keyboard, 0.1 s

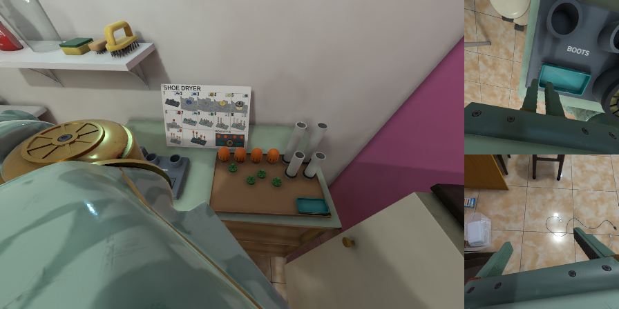R 94 873 -595, -4 81 -59, -97 -16 -16, 110. L -615 500 362, 0 100 -1, 100 0 -7, 14. Base. Head 50 49. Camera 1389, 0 75 66, 100 0 0

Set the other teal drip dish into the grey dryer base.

L> d18 r11 e2
